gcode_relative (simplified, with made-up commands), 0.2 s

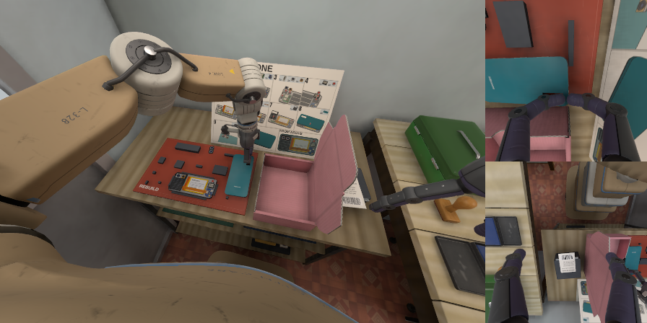R 254 -240 276, 0 0 -100, 0 100 0, 126, tips 0 -74 146, 0 74 147. L 483 91 36, 0 -7 -100, 100 5 0, 2, tips 0 9 130, 0 -9 131. Base. Camera 94 17 544, 57 15 -80, 25 -97 0

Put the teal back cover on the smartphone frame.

T2 G91 G1 X-1.9 Y3.3 Z22.3 A0.2 B0.2 C1.5 S0.0
T2 M100 (thumb) 0.0 1.1 0.5
